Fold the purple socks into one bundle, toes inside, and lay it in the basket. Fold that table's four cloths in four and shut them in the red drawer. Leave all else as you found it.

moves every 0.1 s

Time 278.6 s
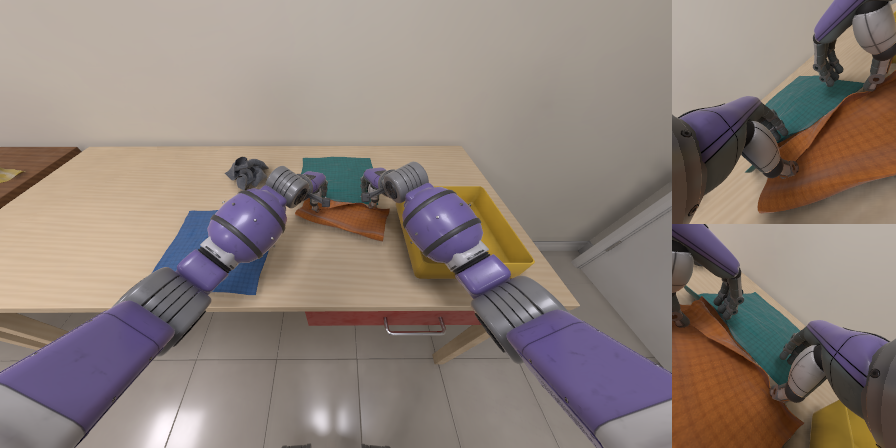C548 R525614380495597524481476595045t515517624i521577625m504577625r487578622e565583279 L488616379507597524474524407045t515483624i521423625m504423625r488423622e437581283 E500548

R506490502 L509499498
R506491501 L513500499
R507491500 L515501500
R507491500 L517500501
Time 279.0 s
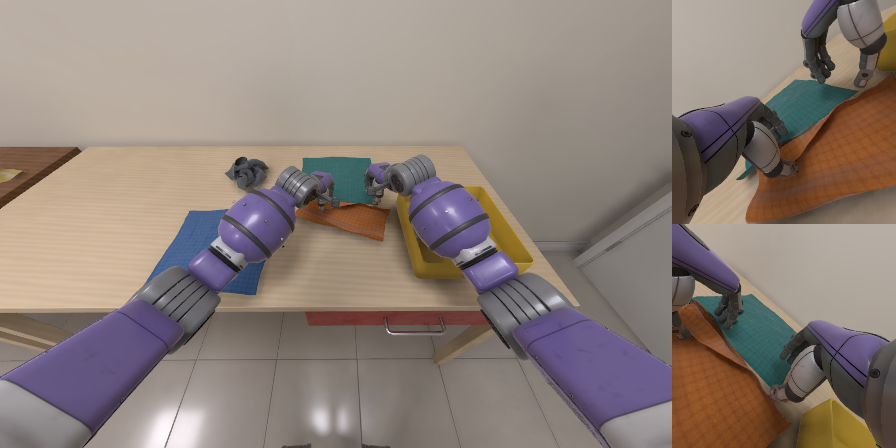C548 R528610380495597524481476595045t515517624i521577625m504577625r487578622e567581279 L494616379507597523474524407045t515483624i521423625m504423625r488423622e440582283 E500548

R507491500 L517500501
R506492499 L516500501
R507492498 L514501501
R507491497e509497500 L510500502
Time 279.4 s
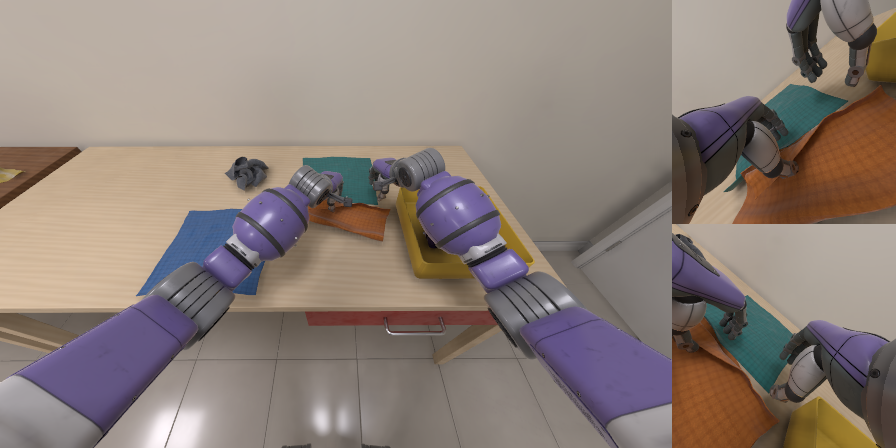C548 R531606380495597524481476595045t515517624i521577625m504577625r487578622e569581279 L500616379507597523474524407045t515483624i521423625m504423625r488423622e446581285 E500548

R506490497e509496500 L505500504
R505489496500500501500 L502500508
R506489495 L499499512
R505491494 L497499513
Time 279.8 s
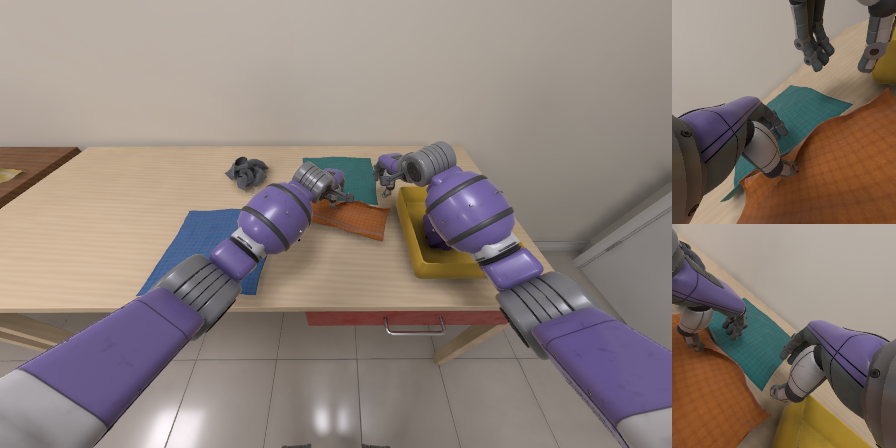C548 R534601378495597524481475595045t515517624i521577625m504577625r487578622e573579278 L501616383506597523474524407045t515483624i521423625m504423625r488423622e448579287 E500548

R503492495 L497499512
R502494495 L495499511
R501494496 L492499511
R500495496 L490498510
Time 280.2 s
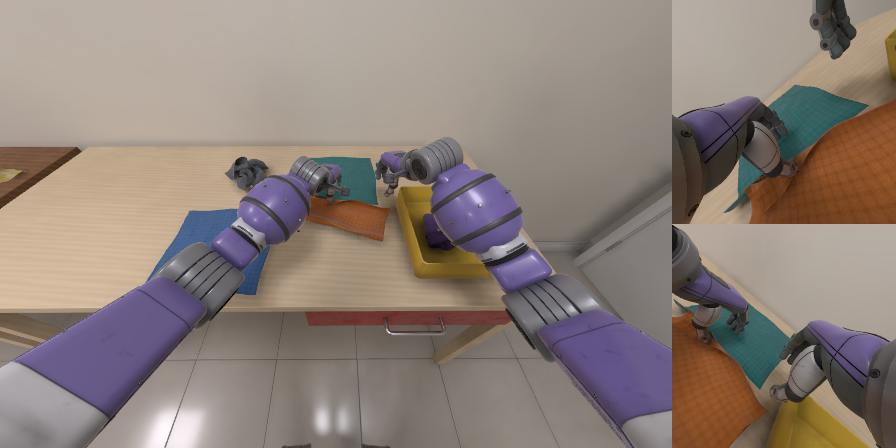C548 R534599376495597524481476595045t515517624i521577625m504577625r487578622e574579278 L499615387507597523474524407045t515483624i521423625m504423625r488423622e450575289 E500548

R499496497 L490498509
R499498497 L490498509
R500499496 L490499509
R500500496 L489499509
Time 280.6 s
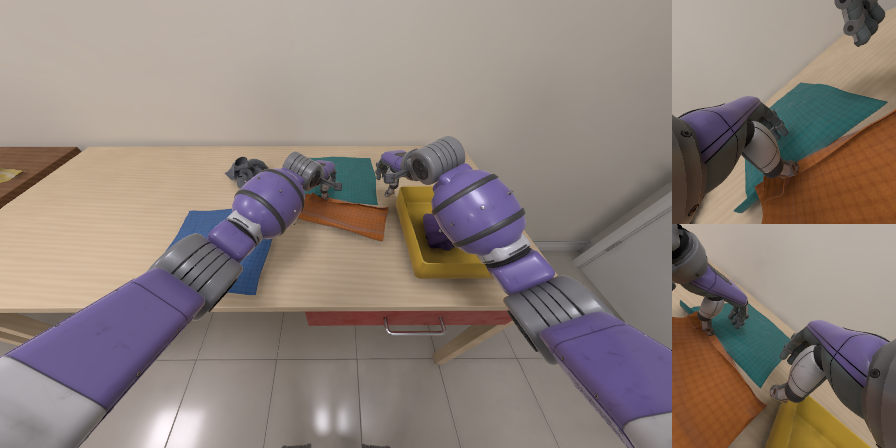C548 R534598374495597524481476595045t515517624i521577625m504577625r487578622e575580277 L494614392507597523474524407045t515483624i521423625m504423625r488423622e449572291 E500548

R500500496 L490498508
R500500496 L490498508
R500500496 L490498508
R500500497 L492498506
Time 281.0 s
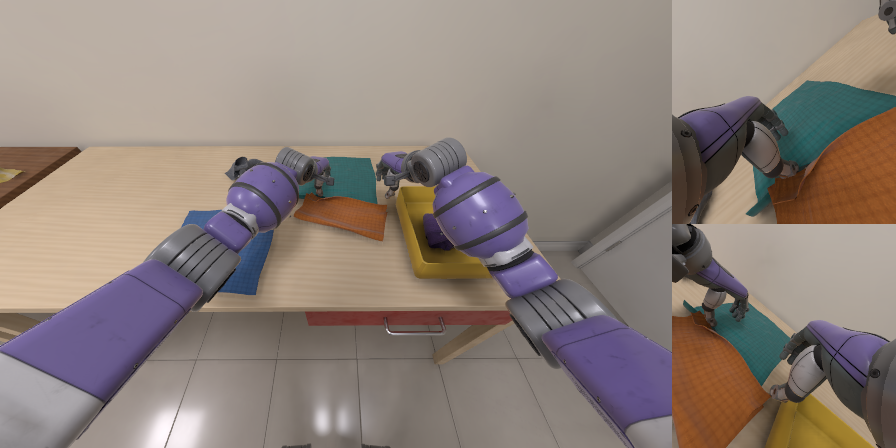C548 R534597373495597524481476595045t515517624i521577625m504577625r487578622e576580276 L490614395507597523474524407045t515483624i521423625m504423625r488423622e449569293 E500548

R500500498 L494499504
hold
L499500501
hold
hold
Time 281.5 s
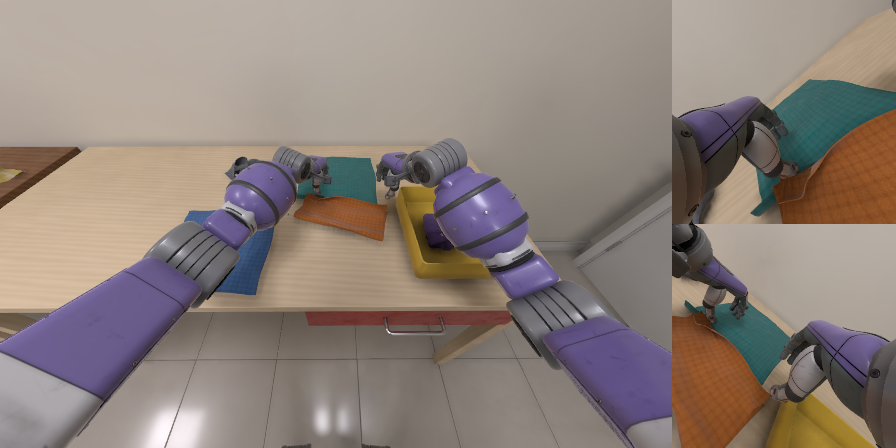C548 R534597372495597524481476595045t515517624i521577625m504577625r487578622e576580276 L489613396507597524474524407045t515483624i521423625m504423625r488423622e449568294 E500548

R498502497 L500493499500501500500
R495505493501500500500 L500486498501503500500
R492508490502500500500 L500480497501504499500
R490509489502500500500 L501479494501505499500
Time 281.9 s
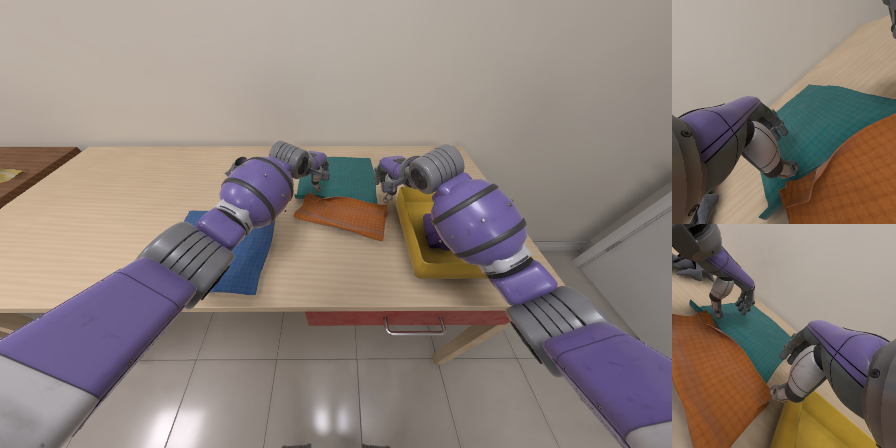C548 R532599370495597525481474595045t515517624i521577625m504577625r487578622e576583274 L489608395508597524471525408045t515483624i521423625m504423625r488423622e446569294 E500548

R489510490501500500500 L501483492502505499500
R490510491501500500500 L501492489
R491509492 L500498483500502500500e483511491
R491508493 L499501477500501500500e480514487
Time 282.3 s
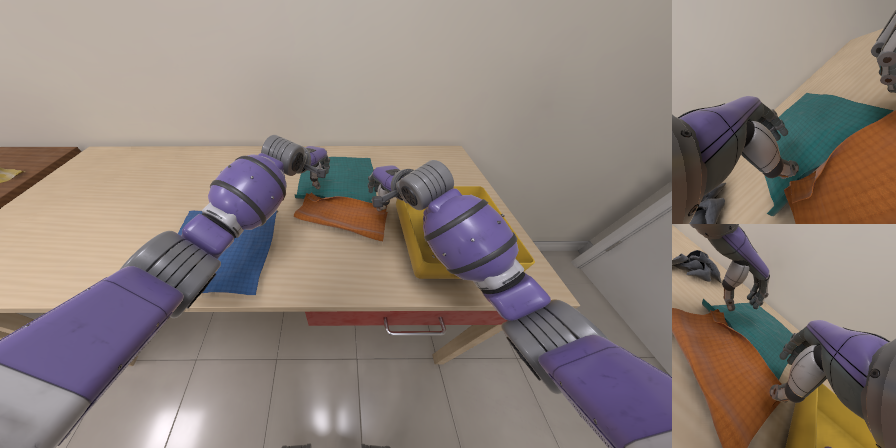C548 R528603366495596527481473594045t515517624i521577625m504577625r487578622e575586270 L489603390510596526466527410045t515483624i521423625m504423625r488423622e440572291 E500548

R492507495 L497504474
R493507496 L497505475
R496510497 L498508481
R498511498 L499510489
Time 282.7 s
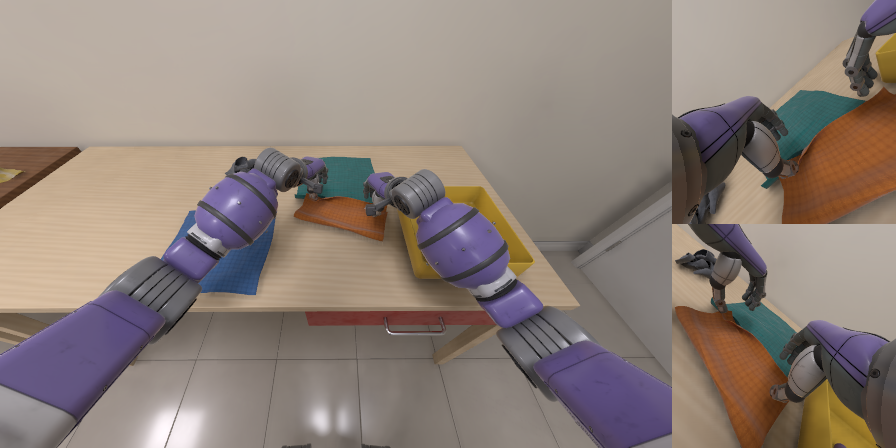C548 R525607364495596527481473594045t515517624i521577625m504577625r487578622e573588269 L488606380510596526466528410045t515483624i521423625m504423625r488423622e433578285 E500548

R499516499 L500516494
R499518499 L500520497
R499517500 L500520498
R500512500 L501516499
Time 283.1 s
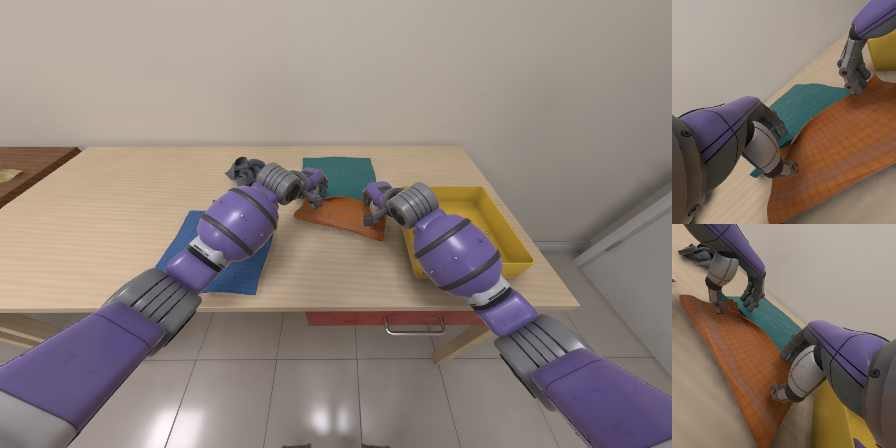C548 R524614363495596527481473594045t515517624i521577625m504577625r487578622e572590267 L488613378510596525466527410045t515483624i521423625m504423625r488423622e433581282 E500548

R500507500 L501509500
hold
hold
hold
R500501500 L500500500
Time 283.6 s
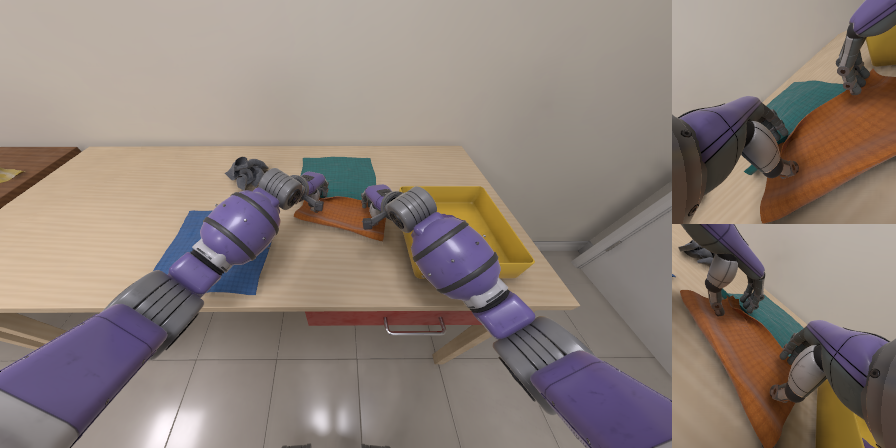C548 R524616364495596527481473594045t515517624i521577625m504577625r487578622e572591266 L488616378510596525466527410045t515483624i521423625m504423625r488423622e434582282 E500548

R500502500 L500502500
R500503500 L499503500
R500504500501500500500 L499504500
R500504500 L500504500
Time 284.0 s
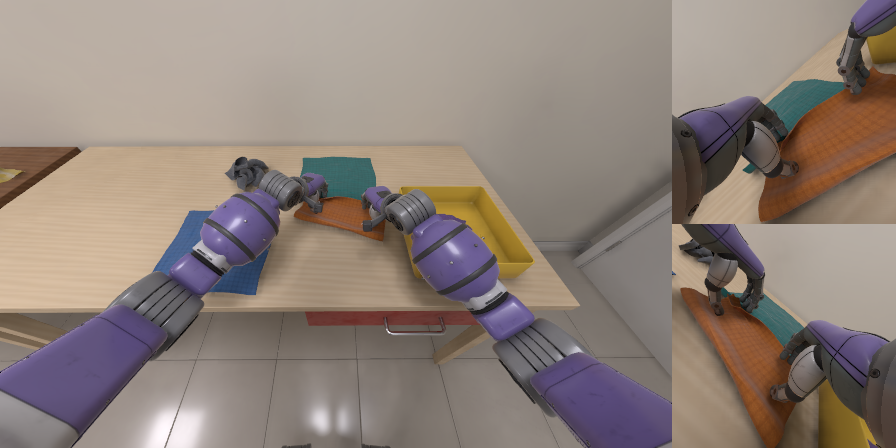C548 R525617363495596527481472594045t515517624i521577625m504577625r487578622e572591266 L488617378510596525466527410045t515483624i521423625m504423625r488423622e434582282 E500548

R500504500 L500504500
L500503500
R500500500 L500500500
hold
